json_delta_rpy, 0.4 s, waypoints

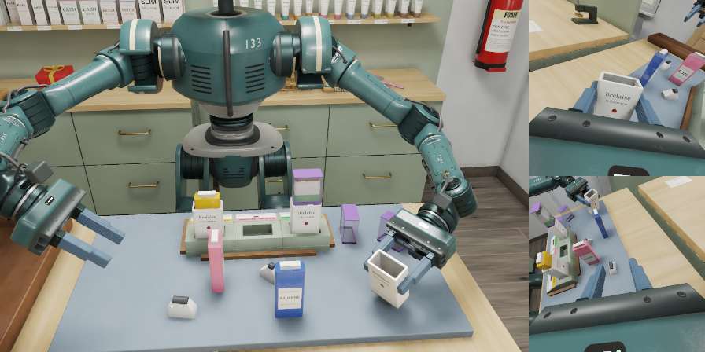R 625 -182 197, 13 81 -58, 99 -17 0, 43. L 616 266 103, 56 -75 -35, -80 -60 1, 60. Base. Camera 1153 27 640, -85 5 -52, 6 100 0

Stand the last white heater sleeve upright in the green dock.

{"right": {"position": {"x": 0.2, "y": 0.0, "z": -0.4}, "rotation": {"roll": -0.2, "pitch": 0.0, "yaw": 0.5}}, "left": {"position": {"x": -8.3, "y": 9.5, "z": 7.9}, "rotation": {"roll": -11.8, "pitch": -8.8, "yaw": -6.8}, "grip": 0.51}, "base": {"forward": 0.4, "left": 0.0, "turn_left": 0.0}}
